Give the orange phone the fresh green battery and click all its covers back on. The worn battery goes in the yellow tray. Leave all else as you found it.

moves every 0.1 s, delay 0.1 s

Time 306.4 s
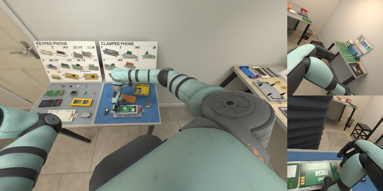C555 R467637317530591472438497422033t513508592i513571593m505536562e533581328 L351522237406517530526479594081t513510603i518411604m503411605e422577267 E469553

R495499499500518500500
R495498500500518500500
R494498500500518501500
R494499499500518501500
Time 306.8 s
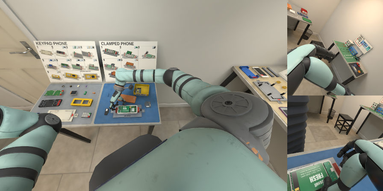C555 R463637317520591465417497445033t513508592i513571593m505536562e539581329 L351522237406517530526479594081t513510603i518411604m503411605e422577267 E469553

R495499499500518500500
R495499499501519500500
R494498499501519501500
R494498499500518501500
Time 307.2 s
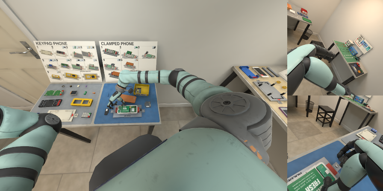C555 R460637317510592461404498471033t513508592i513571593m505536562e546582329 L351522237406517530526479594081t513510603i518411604m503411605e422577267 E469553

R495499499500518500500
R494499498501518500500
R494499498501518500500
R494499498500518501500
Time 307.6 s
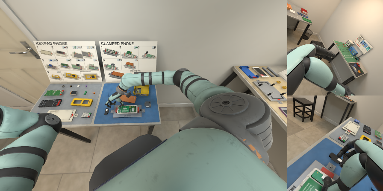C555 R457637317500592461400498495033t513508592i513571593m505536562e550581329 L351522237406517530526479594081t513510603i518411604m503411605e422577267 E469553

R495498499500518501500
R495498499500518500500
R494498498500519500500
R494499498500519499500
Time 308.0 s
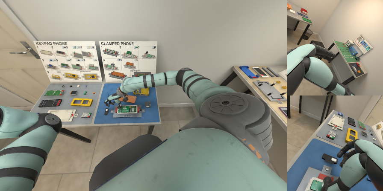C555 R454637317489592462403498523033t513508592i513571593m505536562e553581329 L351522237406517530526479594081t513510603i518411604m503411605e422577267 E469553

R494499498500518499500
R494499498500518500500
R494499498501519500500
R494499498501519500500
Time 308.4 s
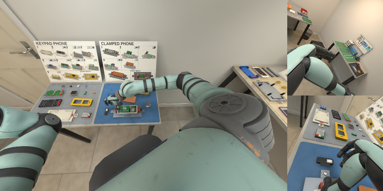C555 R451637317480592466413499549033t513508592i513571593m505536562e553587326 L351522237406517530526479594081t513510603i518411604m503411605e422577267 E469553

R494499498500519500500
R494499498500519500500
R494499498501518499500
R493499498501518499500
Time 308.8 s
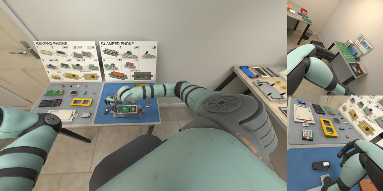C555 R448637317472592473430499571033t513508592i513571593m505536562e551596320 L351522237406517530526479594081t513510603i518411604m503411605e422577268 E469553

R493499498500519500500
R494499498500519500500
R494499497501518499500
R494499497501518499500e481513483
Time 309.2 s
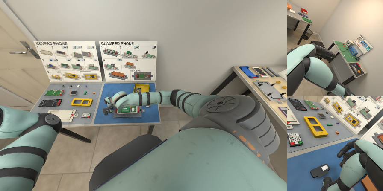C555 R444637317465592483456500590033t513508592i513571593m505536562e545604312 L351522237406517530526479594081t513510603i518411604m503411605e422577268 E469553

R494500497500519499500
R495500498500519499500
R495501498500518499500
R495502497501518499500
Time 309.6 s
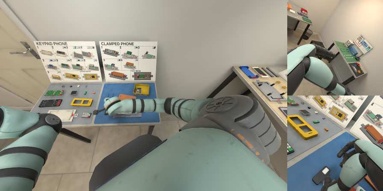C555 R441638317463592493483500599033t513508592i513571593m505536562e537610303 L351522237406517530526479594081t513510603i518411604m503411605e422577268 E469553

R495506497501516499500
R494509497500513500500
R496505498500508500500
hold
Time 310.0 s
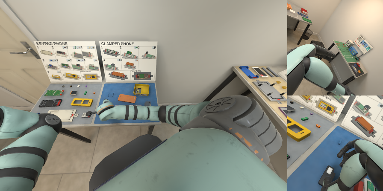C555 R439641316462593499499500600033t513508592i513571593m505536562e530613295 L351522237406517530526479594081t513510603i518411604m503411605e422577268 E469553

hold
hold
hold
R500509500e501498505
R500517500e501498505
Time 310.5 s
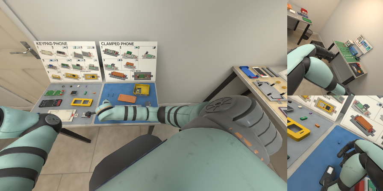C555 R439644316463593500499500600033t513508592i513571593m505536562e530613296 L351522237406517530526479594081t513510603i518411604m503411605e422577268 E469553

R501512500e501499503
hold
hold
hold
hold
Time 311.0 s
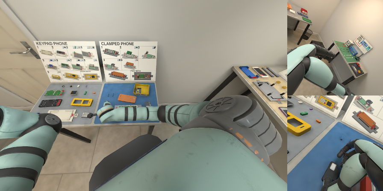C555 R439646316462593499499500600033t513508592i513571593m505536562e530613297 L351522237406517530526479594081t513510603i518411604m503411605e422577268 E469553

R500504499
R500510499
R500510499
R501507499
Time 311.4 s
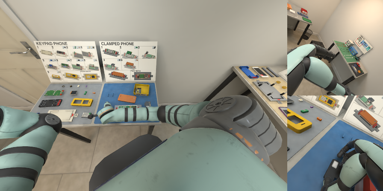C555 R439650316462593499499500600033t513508592i513571593m505536562e530613296 L351522237406517530526479594081t513510603i518411604m503411605e422577268 E469553

R501504499
hold
hold
Rt499503499i500497499
Rt500505498i501495499
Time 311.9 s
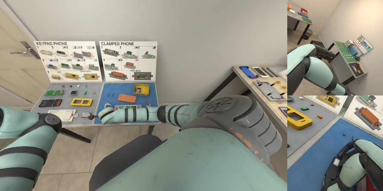C555 R439651316462593499499500600032t513508592i513570592m505536562e530613296 L351522237406517530526479594081t513510603i518411604m503411605e422577268 E469553

hold
Rt500501500i500499500
Rt499503500i500494499
Rt500504499i501493498m500500498
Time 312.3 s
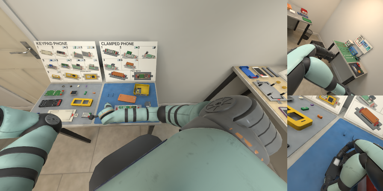C555 R439651316462593499499500600028t513511591i513567592m505536562e531613296 L351522237406517530526479594081t513510603i518411604m503411605e422577268 E469553

Rt500504499
Rt500505499m500500497
Ri501493498m500500497
Rt500506499i501492498
hold
Rt500508499i501491498m500500498
hold
R501498499t500509498i501489497m500500498
R501494499
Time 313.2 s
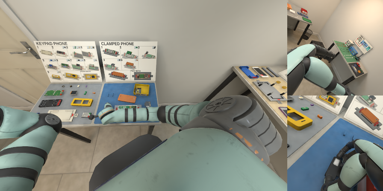C555 R439651316462593499499500600028t513511591i513567592m505536556e531613296 L351522237406517530526479594081t513510603i518411604m503411605e422577268 E469553

R501489500t500511498i501488497m500501498
R501480500
R503473499e499499501
R517474500t500511497m500501498e512502502
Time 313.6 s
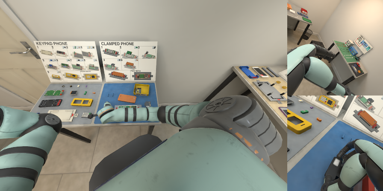C555 R439644316462593499499500600029t513511592i513567592m505537554e530613296 L351522237406517530526479594081t513510603i518411604m503411605e422577268 E469553

R533478501501499500500e527505501
R544487501e539506501
R547496502500499500500e543504501
R537503501e535502501
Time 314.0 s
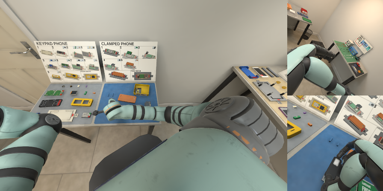C555 R456637317462592499497500600029t514512592i513568592m505538553e546615296 L351522237406517530526479594081t513510603i518411604m503411605e422577268 E469553

R523507501
R511505500500500499500
hold
hold
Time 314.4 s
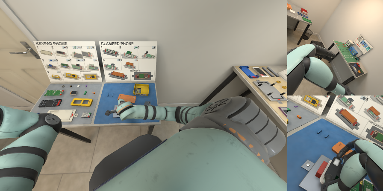C555 R462639317462593499497500600029t514512592i513568592m505538553e552615296 L350522238406517530526479594081t513510603i518411604m503411605e422577268 E469553

R500499499
hold
hold
hold
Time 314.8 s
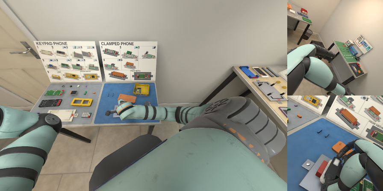C555 R462639317463593499497500600029t514512592i513568592m505538553e552615296 L350522237406517530526479594081t513510603i518411604m503411605e422577268 E469553

hold
R500500499500499500500t499512496i502485495
R501502499501498500500t500514496i503484494
R501503500501498500500i503483494
R501503500501498500500
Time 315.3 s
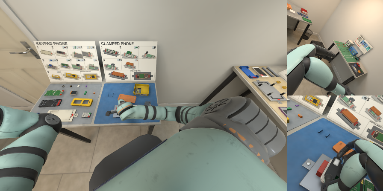C555 R462641317463593499495499600028t514512592i513568592m505538553e553615297 L350522237406517530526479594081t513510603i518411604m503411605e422577268 E469553

R501502499t499515495
R501502499
R500503499
R500503499
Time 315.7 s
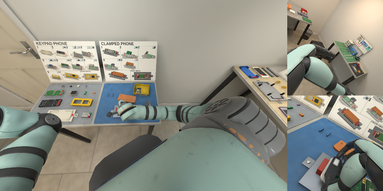C555 R462642317463593499494499600028t514512592i513568592m505538553e554615297 L350522237406517530526479594081t513510603i518411604m503411605e422577268 E469553

R501502499
R501504499
R500506500
R500508500
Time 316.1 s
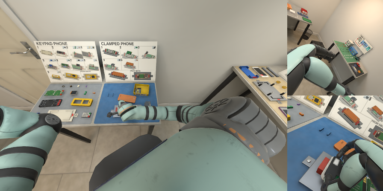C555 R462643317462593499494498600028t514512592i514568592m505538553e554615298 L350522238406517530526479594081t513510603i518411604m503411605e422577268 E469553

R500508500
R500509500t500514497
hold
R500509501
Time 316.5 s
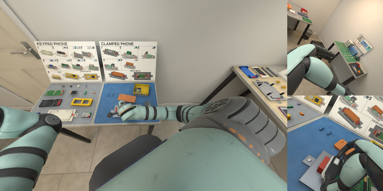C555 R462643318462593499494498600028t515512591i514569591m505538553e554615298 L350522238406517530526479594081t513510603i518411604m503411605e421577268 E469553

hold
R500508500
R500505500
R500501500
R500498500e498499502
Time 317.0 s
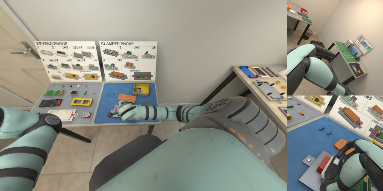C555 R462643317463593499494499600029t515512591i514568591m505538553e554615297 L350522238406517530526479594081t513510603i518411604m503411605e422577268 E469553

R500496500
hold
R500497499
hold
hold
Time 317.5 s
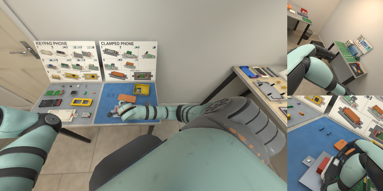C555 R462643317463593499494499600029t514512592i513567592m505538553e554615297 L351522237406517530526479594081t513510603i518411604m503411605e422577268 E469553

hold
Rt500512497i502487496
Rt500504499i500496499
Rt500499500i500501500
hold
Rt500498500i500503500
Rt500497501i500503501m500499502
Rt499497501m500499505
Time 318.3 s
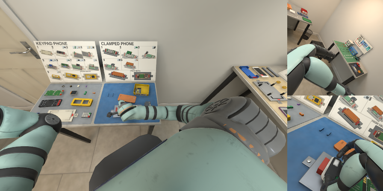C555 R462642317463593499494499600031t514510592i513569592m505538553e554615298 L351522237406517530526479594081t513510603i518411604m503411605e422577268 E469553

Rt499498500
Rm500500505
Rm500500505
hold
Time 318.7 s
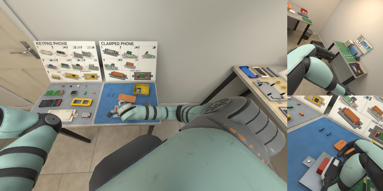C555 R462642317463593499494499600034t513508592i513571593m505537560e554615298 L350522237406517530526479594081t513510603i518411604m503411605e422577268 E469553

hold
R502492500m500500501
R506485501
R518486504
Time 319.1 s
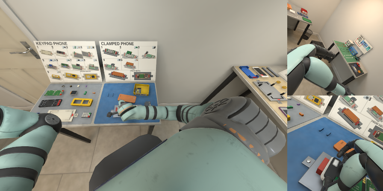C555 R463639317463593499494499600033t513508592i513571593m505537562e555615297 L350522237406517530526479594081t513510603i518411604m503411605e422577268 E469553

R532490509500501500500e530493505
R541494512e540488506
R546498513499501500500e546484504
R547499513e548479503
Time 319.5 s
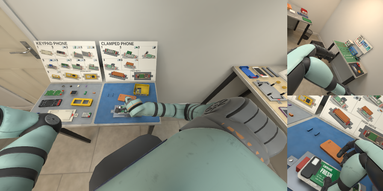C555 R478637322462593499495499600034t513508592i513571593m505537562e572610299 L350522237406517530526479594081t513510603i518411604m503411605e422577268 E469553

R547499513500501500500e548475502
R547499513e547471501
R546500513500501499500e544468499
R541506512500502500500e537469496
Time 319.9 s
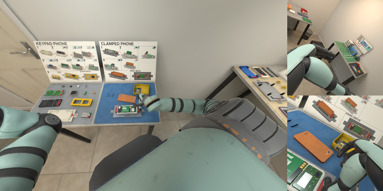C555 R501637328463593499496500600034t513508592i513571593m505537562e593597299 L350522238406517530526479594081t513510603i518411604m503411605e422577268 E469553

R534513510
R520518505
R507518501500500499500
R500511499
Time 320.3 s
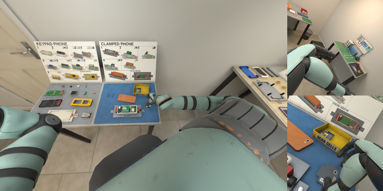C555 R510644331462593499498500600034t513508592i513571593m505537562e600592296 L350522238406517530526479594081t513510603i518411604m503411605e421577268 E469553

hold
hold
hold
hold
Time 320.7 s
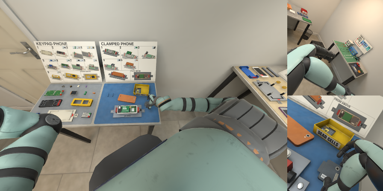C555 R510646331463593499498500600034t513508592i513571593m505537562e600592296 L350522238406517530526479594081t513510603i518411604m503411605e422577267 E469553

R500504499
R500510498
R500510498
R500507499
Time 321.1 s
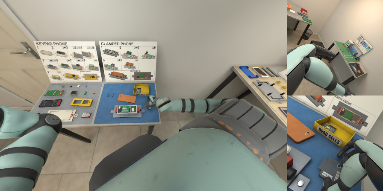C555 R510650331463593499498500600034t513508592i513571593m505537562e599594295 L350522238406517530526479594081t513510603i518411604m503411605e422577268 E469553

R500503499
hold
hold
R500499499t500505498i500495498
hold
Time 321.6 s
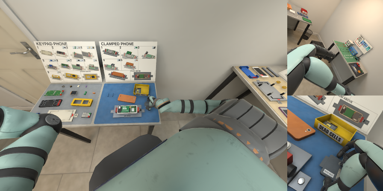C555 R510651331463593499498500600030t513510591i513568592m505537562e599594295 L350522238406517530526479594081t513510603i518411604m503411605e422577268 E469553

Rt500505499i500496499
Rt500502500
Rt500505500i501494499m500500499
Rt500506499m500500497
Rt500507499i501493498
Rt500508498i501492498m500500497
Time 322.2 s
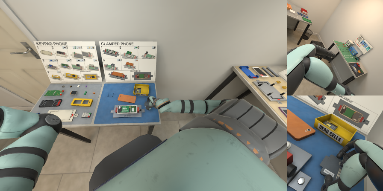C555 R510651331463593499498500600028t513511591i513568592m505537560e599594295 L350522238406517530526479594081t513510603i518411604m503411605e422577268 E469553

Rt500508498m500500497
Rt500509498i501491498
Rt500509498i501490497m500500497
hold
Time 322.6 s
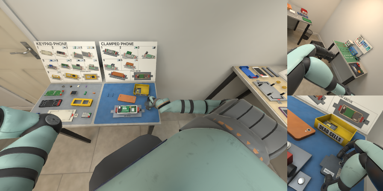C555 R510651331463593499498500600028t514512591i513568592m505537555e599594295 L350522238406517530526479594081t513510603i518411604m503411605e422577268 E469553

Rt500510498i502488497m500500498
R500497499t500511497m500501498
R500493499
R500487499
R500481499e503492506
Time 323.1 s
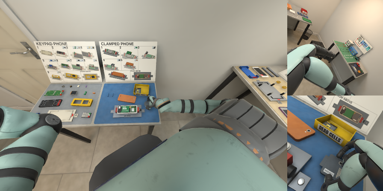C555 R510648331463593499498500600028t514512591i514568592m505538554e599594295 L350522238406517530526479594081t513510603i518411604m503411605e422577267 E469553

R495475496e500495508
R486472491e493503507
R476477486e481516505
R466488481e469528501
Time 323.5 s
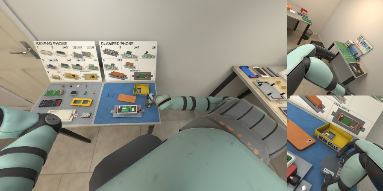C555 R506639329463593499498500600028t514513591i514568592m505538553e596595298 L350522238406517530526479594081t513510603i518411604m503411605e421577268 E469553

R461496478e462534497
R461498478e460531495
R468501482500499501500
R479505488
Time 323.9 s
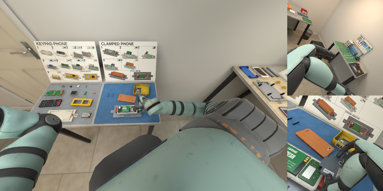C555 R490637320463593499497500600028t514513591i514568592m505538553e580608296 L350522238406517530526479594081t513510603i518411604m503411605e422577268 E469553

R489505493
hold
hold
R501499499
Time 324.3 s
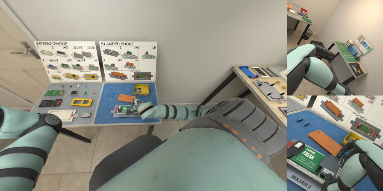C555 R486639318462593499497500600028t514513591i514569592m505538553e577610295 L350522238406517530526479594081t513510603i518411604m503411605e422577268 E469553

hold
hold
R500500498500500501500t500512497i501485495m500500499
R501501498500499503500t500514496i502483494
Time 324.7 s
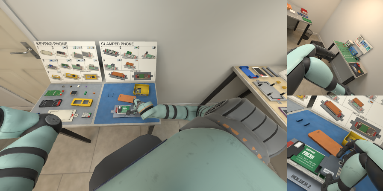C555 R486640318461592499497500600028t514513591i513569592m505538553e577610295 L350522238406517530526479594081t513510603i518411604m503411605e422577268 E469553

R501501499501499504500
R501501499501499505500
R501501499500499505500
R501501499500499503500
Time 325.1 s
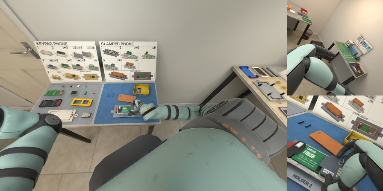C555 R486641318455589499495499600028t514513592i514568592m505538553e581608295 L350522238406517530526479594081t513510603i518411604m503411605e422577268 E469553

R501502498
R500502498500500501500
R500502499
R501503499
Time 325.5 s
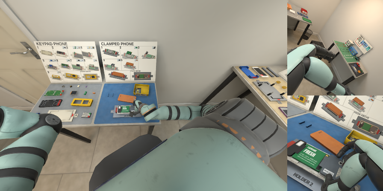C555 R486642317454589498495499600028t514513592i514568592m505538553e582608295 L350522238406517530526479594081t513510603i518411604m503411605e422577268 E469553

R500503499
R500504499
R500506499
R500508499
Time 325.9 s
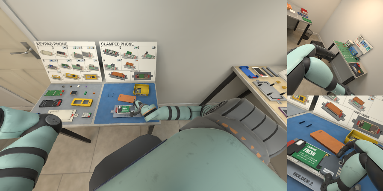C555 R486643318454589499495499600028t515513591i514569592m505538553e582608295 L350522238406517530526479594081t513510603i518411604m503411605e421577268 E469553

R500509499
R500510499e499500502
hold
hold
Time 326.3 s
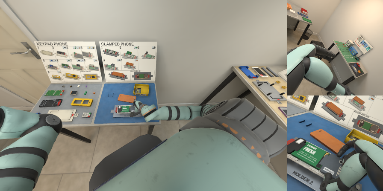C555 R486644318453589499495498600028t516513590i515569591m505538553e582607296 L350522238406517530526479594081t513510603i518411604m503411605e422578268 E469553

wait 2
R499505500
R499501499
R500498499
R500496499
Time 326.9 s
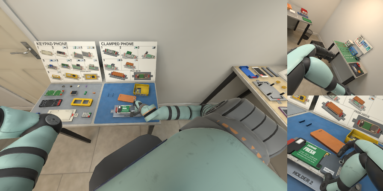C555 R486643318454589498495499600028t515513591i514569591m505538553e582608295 L350522238406517530526479594081t513510603i518411604m503411605e422577268 E469553

R500496499
R500496499501500500500
hold
Rt500515495
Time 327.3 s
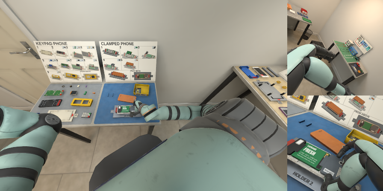C555 R486643317454589499495499600028t514513592i513569592m505538553e582608295 L350522238406517530526479594081t513510603i518411604m503411605e422577268 E469553

hold
hold
R500498499
hold
hold
hold
R500499499
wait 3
Rt500511497i501488497
R500498499t500503499i500496499
R500497499t500499500i500501501
Rt500499500i500502502
